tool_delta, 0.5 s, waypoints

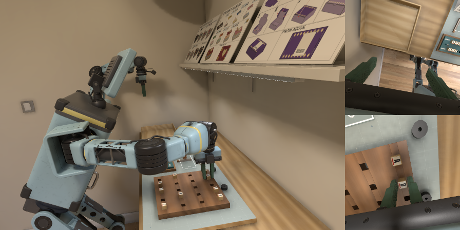R 115 498 869, 0 100 0, 99 0 15, 23. L -208 203 1472, 0 100 0, 16 0 -99, 110. Base. Camera 554, -2 24 97, 100 8 0

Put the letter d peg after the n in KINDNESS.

R500500491500501501477 L500500500 B500500500
